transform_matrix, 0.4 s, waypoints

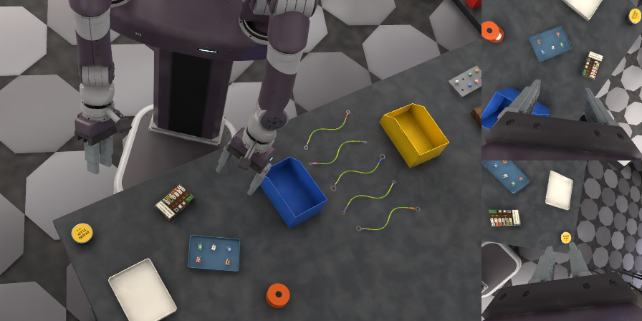R 454 -106 211, 51 12 -85, 79 -44 42, 30. L 386 202 160, 29 -17 -94, -42 -91 4, 80. Camera 1086 168 1526, -48 2 -88, -18 98 12
right matrix: 0.330 0.794 0.510 0.454 0.889 -0.444 0.116 -0.106 0.319 0.415 -0.852 0.211; gripper: 0.030
left matrix: 0.862 -0.418 0.287 0.386 -0.383 -0.908 -0.171 0.202 0.332 0.038 -0.942 0.160; gripper: 0.080

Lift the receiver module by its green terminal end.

right matrix: 0.097 0.970 0.224 0.467 0.992 -0.114 0.062 -0.081 0.086 0.216 -0.973 0.200
left matrix: 0.841 -0.483 0.242 0.379 -0.457 -0.875 -0.157 0.145 0.288 0.021 -0.957 0.135
